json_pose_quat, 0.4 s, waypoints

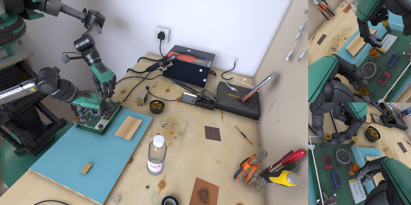R 548 -29 61, 1 -1 -100, 63 78 0, 47, tips 15 17 124, 24 79 125, 6 78 125, -10 41 65, -22 40 58. L 506 95 66, 0 0 -100, -97 24 0, 16, tips 15 -28 124, 24 -58 126, 6 -60 125, -10 -40 66, -21 -39 60. Base. Camera 926 -399 558, -27 72 -64, 91 41 7
{"right": {"position": [0.548, -0.029, 0.061], "rotation": [0.004, 0.332, 0.943, -0.002], "gripper": 0.047, "thumb": [0.015, 0.017, 0.124], "index": [0.024, 0.079, 0.125], "middle": [0.006, 0.078, 0.125], "ring": [-0.010, 0.041, 0.065], "little": [-0.022, 0.040, 0.058]}, "left": {"position": [0.506, 0.095, 0.066], "rotation": [0.000, 0.616, -0.787, 0.002], "gripper": 0.016, "thumb": [0.015, -0.028, 0.124], "index": [0.024, -0.058, 0.126], "middle": [0.006, -0.060, 0.125], "ring": [-0.010, -0.040, 0.066], "little": [-0.021, -0.039, 0.060]}, "base": [0.000, 0.000, 0.000]}

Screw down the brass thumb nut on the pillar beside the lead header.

{"right": {"position": [0.547, -0.031, 0.052], "rotation": [0.004, 0.332, 0.943, -0.004], "gripper": 0.048, "thumb": [0.015, 0.015, 0.125], "little": [-0.021, 0.040, 0.057]}, "left": {"position": [0.507, 0.095, 0.065], "rotation": [0.001, 0.616, -0.787, 0.001], "gripper": 0.012, "index": [0.024, -0.057, 0.125], "middle": [0.006, -0.053, 0.125]}}
